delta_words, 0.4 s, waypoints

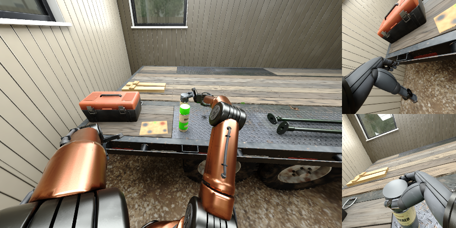R 104 408 783, -83 40 39, 43 0 90, 56, tips 15 6 105, 19 74 105, 4 75 105, -10 74 102. L -306 441 320, 0 100 0, 66 0 -75, 81, tips 13 10 103, 18 -89 104, 3 -89 105, -11 -90 102. Camera 1419, 0 59 81, 100 0 0

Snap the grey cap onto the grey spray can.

R down 20 tipaway 0 close 15t501537491i499478498m500487498r500495500 L down 1 away 1
